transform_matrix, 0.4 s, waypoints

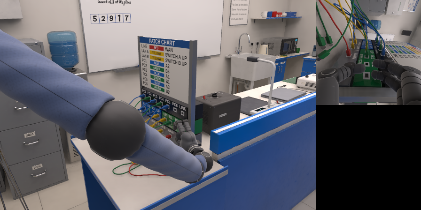R 848 -284 965, 34 94 5, -2 -4 100, 15, tips 0 -19 159, 15 19 160, -15 18 160. Base. Camera 182 -1051 1464, 55 76 -34, 80 -59 -2
matrix: -0.942 -0.019 0.335 0.848 0.336 -0.042 0.941 -0.284 -0.004 0.999 0.046 0.965; gripper: 0.015; thumb: 0.000 -0.019 0.159; index: 0.015 0.019 0.160; middle: -0.015 0.018 0.160
base: 0.000 0.000 0.000

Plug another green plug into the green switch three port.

matrix: -0.942 -0.019 0.335 0.848 0.336 -0.041 0.941 -0.284 -0.004 0.999 0.045 0.965; gripper: 0.003; thumb: 0.000 -0.013 0.159; index: 0.015 0.011 0.160; middle: -0.015 0.010 0.160
